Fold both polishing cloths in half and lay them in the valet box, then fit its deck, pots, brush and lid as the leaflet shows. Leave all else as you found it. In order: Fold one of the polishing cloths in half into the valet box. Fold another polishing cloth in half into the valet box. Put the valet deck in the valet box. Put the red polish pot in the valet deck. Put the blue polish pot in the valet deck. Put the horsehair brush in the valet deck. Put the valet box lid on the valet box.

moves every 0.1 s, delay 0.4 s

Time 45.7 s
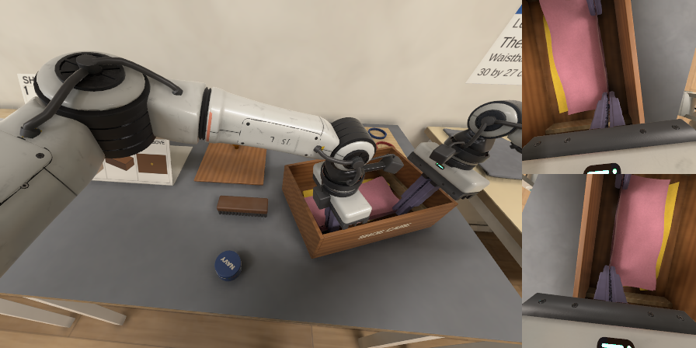C546 R590612325482598495474500597002e631538259 L543612313517598504525500403004e460526299 E500546

hold
R500489500500500500514 L500488500
R500476500 L500474501
R500462501 L499459501e496476496
R502453503501499499500e499484500 L496450500
R511452511504494497500 L483449500
R522459520507488495500 L469456502
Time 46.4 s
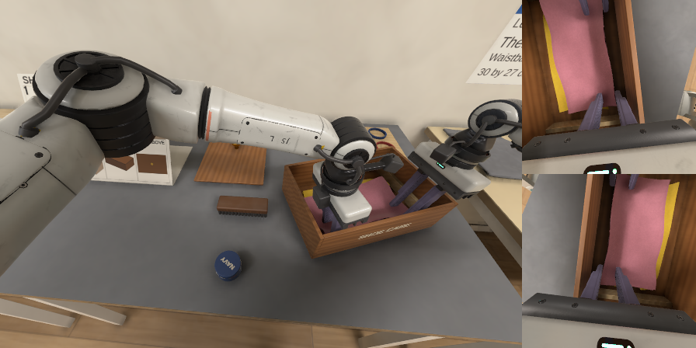C546 R590612325483598495474500597030e631537259 L543612313517598504525500403030e460525299 E500546

R532477530510483493500 L455471503
R541495538513480490500 L446486504
R544505541514478488500 L442495504
R544509541513478487500 L441499504
R544511541512478486500 L440501503
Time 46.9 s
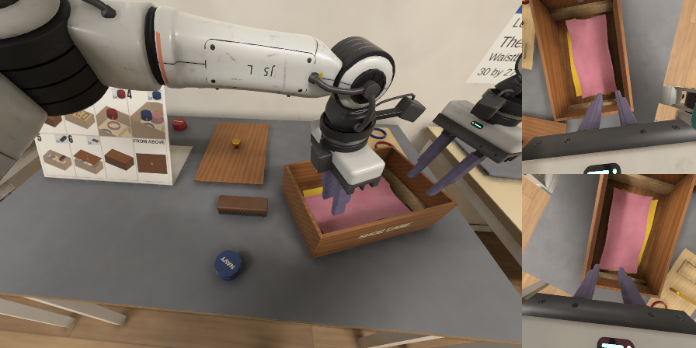C546 R595587330487599500466495594044e630530260 L536586313517598505525500403030e451511298 E500546

R544511541511478484500 L440501504e447502486
R543511540511479483500 L440501504e449503482
R541510538510480484500 L440501504e451506478
R533508531507484486500 L441501504e453508475
R523505522505489490500 L441500504
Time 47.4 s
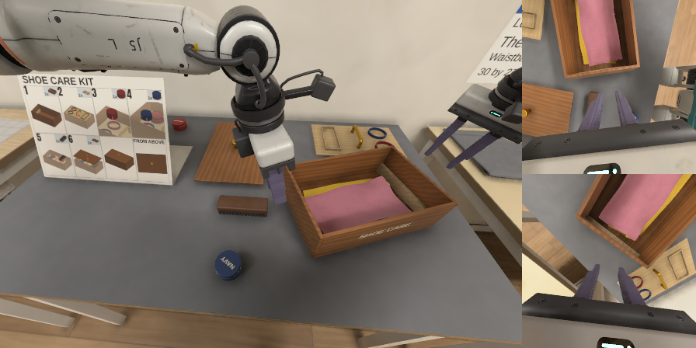C546 R616588349501598519433487573044e629531263 L508581315518598505525500403030e420509295 E500546

R512503511503495494500 L441500503
L445500503
R500501501 L456500503
R500501500501500500500 L469500502
L484500501
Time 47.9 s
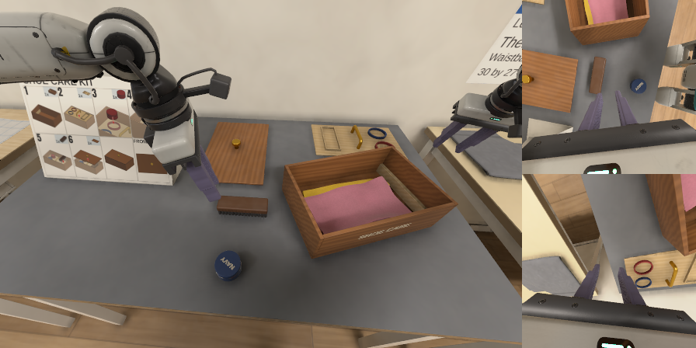C546 R636593368516591537410498544044e626533268 L476582317518598504525500403030e392513281 E500546

hold
hold
hold
hold
B499500501
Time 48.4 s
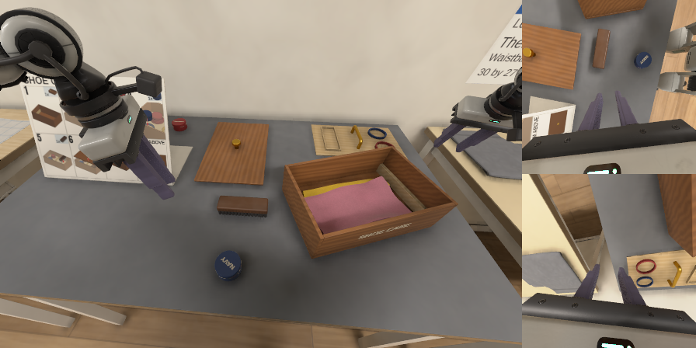C546 R638593370519590540409500541044e626534268 L451582318518598504525500403030e380518270 E500546

B499500510
B499500525
R498499502 L499500500 B499500542
L498500500 B499500555
R498500501 B499500563
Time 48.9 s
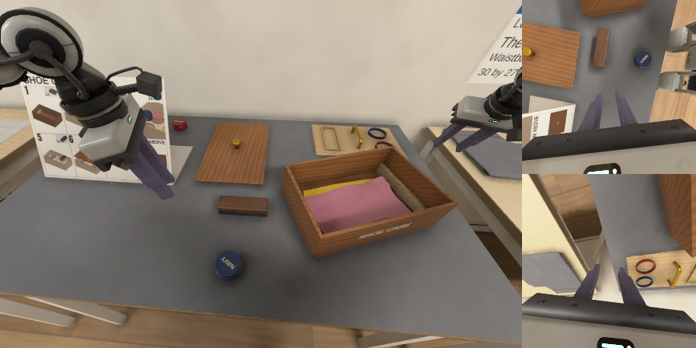C546 R638594370518590540409500541044e626534268 L451582318517598504525500403030e380518270 E500546

B498500565
R500500500 B498500561
B499500553
B499500540
R502500499 B499500524
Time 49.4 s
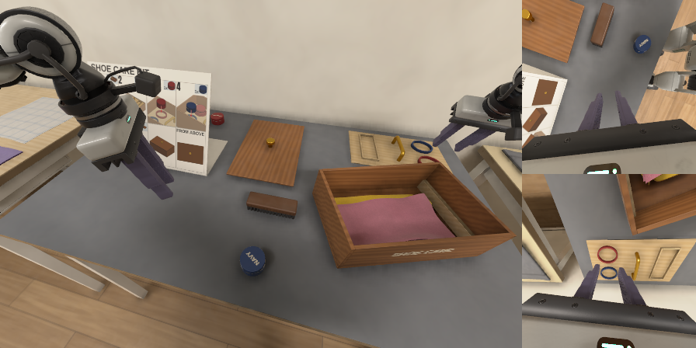C546 R637594371518590540409500541044e627534265 L451582318517598504525500403030e381518273 E500546

hold
R502500498 L502500500
R501501500
hold
L499500500
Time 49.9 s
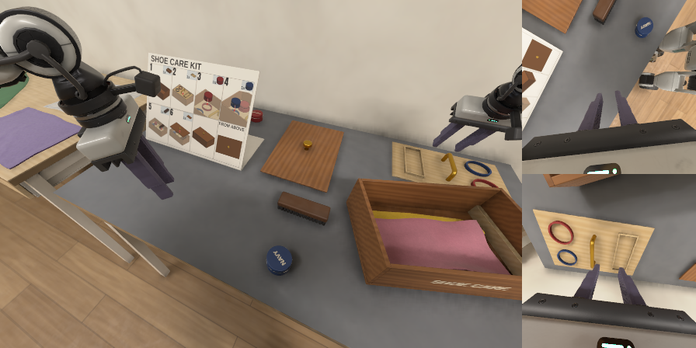C546 R637593370519590540409501541044e626533268 L451582318517598504525500403030e380518270 E500546

hold
hold
R514506501
R528512502
R533515502500499501500
R530514501
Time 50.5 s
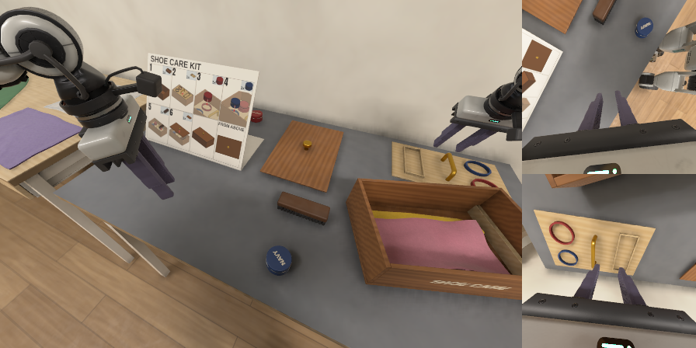C546 R638593370519590540409500541044e626534268 L451582318517598504525500403030e380518270 E500546

R519508500
hold
hold
R500500500
R501502500
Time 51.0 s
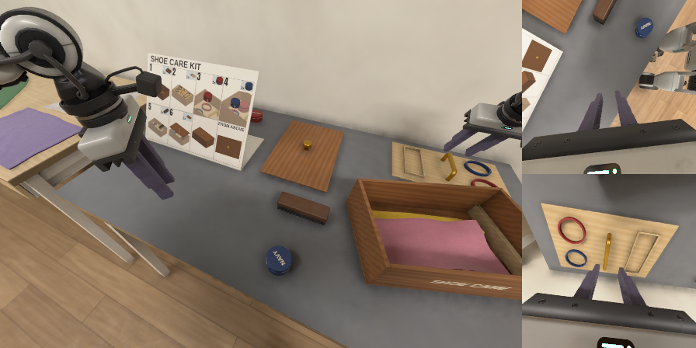C546 R650599371517590540409500540044e624536270 L451582318517598504525500403030e380518270 E500546

R500510501500500499500
R500518501
R500525501
R501527500
R500521500
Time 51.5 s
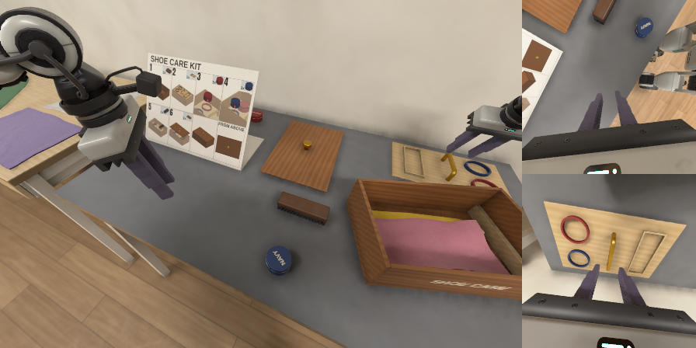C546 R652600371517590540409500540044e624537271 L451582318517598504525500403030e380518270 E500546

R500513500
R500507500
hold
hold
hold
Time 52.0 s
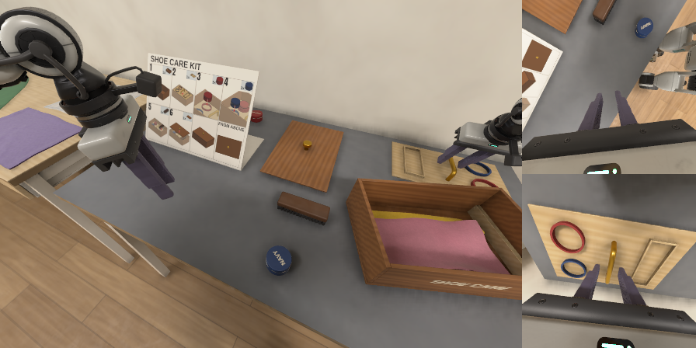C546 R652612371518590540409501540044e623541272 L451582318517598504525500403030e380518270 E500546

R500499500500500500460
R500500500500500500460
R500500500500500500460
hold
R500500500500500500460
R500500500500500500479
hold
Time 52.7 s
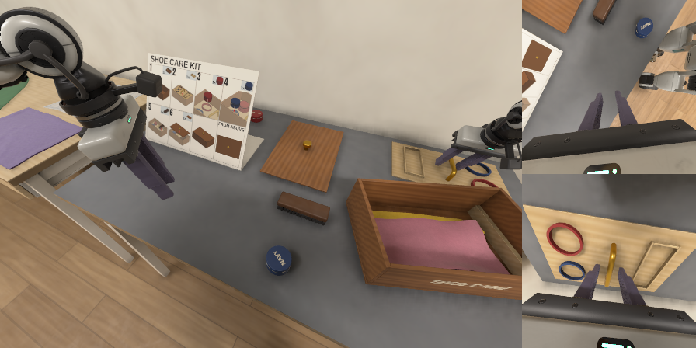C546 R652614371518590540409500540044e623542272 L451582318517598504525500403030e380518270 E500546

hold
R500494500
R500482500
R500466500
R499451499
R497444496500504502500
R493443490499511505500
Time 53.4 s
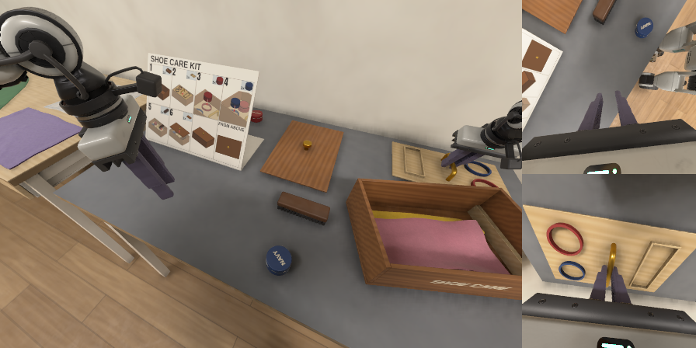C546 R652613371518590540408501540011e623542272 L451582318517598504525500403030e380518270 E500546

R486452483498519508500
R480465476496527512500
R477479471495533514500
R476488470495535513500
R476493470494535512500e502493494
